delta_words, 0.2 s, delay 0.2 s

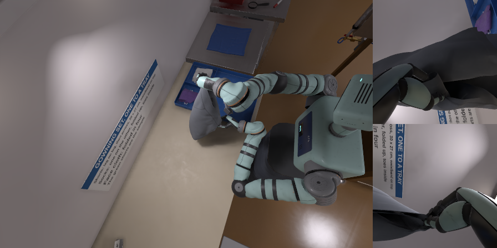R 15 569 433, 0 58 82, -97 -21 15, 0, tips 15 34 104, 18 41 105, 4 36 104. L 85 914 370, -86 47 -19, 37 34 -87, 0, tips 14 -36 103, 18 -47 105, 5 -43 104. Base. Camera 1213, -9 92 39, 100 10 0

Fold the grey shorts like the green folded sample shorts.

R left 1 down 1 away 3 tipnear 2 ccw 1 tipleft 3 open 1t504541472i495471481m502487491 L left 12 up 8 near 25 tipnear 1 cw 2t505466476i498526484m499511494 B500500500
